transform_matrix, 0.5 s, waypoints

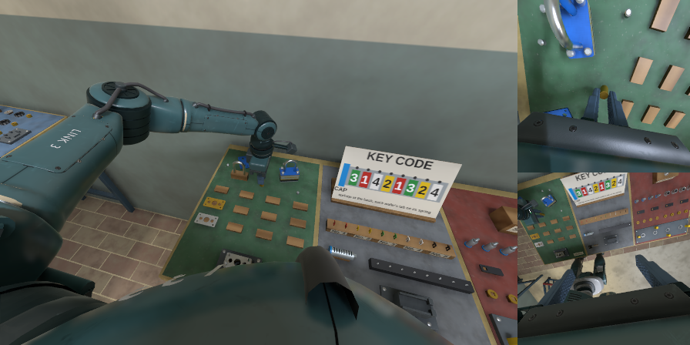R 336 -245 1371, 0 0 -100, 0 -100 0, 110. L 537 117 888, 1 -1 -100, -100 0 -1, 16. Base. Head 14 48. Camera 106 19 1407, 65 16 -74, 24 -97 0
right matrix: 1.000 -0.001 0.001 0.336 -0.001 -1.000 0.001 -0.245 0.001 -0.001 -1.000 1.371; gripper: 0.110
left matrix: -0.003 -1.000 0.008 0.537 -1.000 0.003 -0.007 0.117 0.007 -0.008 -1.000 0.888; gripper: 0.016
base: 0.000 0.000 0.000
head: 0.246 0.837

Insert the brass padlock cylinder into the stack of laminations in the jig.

left matrix: -0.002 -1.000 0.008 0.521 -1.000 0.002 -0.006 0.117 0.006 -0.008 -1.000 0.904; gripper: 0.000
head: 0.245 0.836
